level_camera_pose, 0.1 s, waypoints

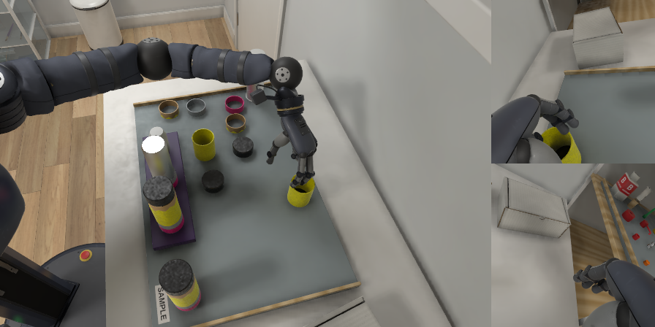R -158 519 -69, 0 100 0, 98 0 -22, 96, tips 15 -12 123, 21 106 124, 4 106 125, -13 107 122, -28 104 102. L 104 650 426, -28 93 -25, -68 0 73, 68, tips 15 -5 125, 24 -88 125, 6 -88 125, -10 -40 66, -22 -39 59. Base. Camera 772, 2 83 56, 100 -2 0
R461630233500600500598500478096t500500500i500500500m500500500r500500500l500500500 L526662356472593475432500573068t500500500i500500500m500500500r500500500l500500500 B500500500

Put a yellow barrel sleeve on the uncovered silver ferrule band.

R460630233500600500598500478096 L538663354477594475427500568069i500499500
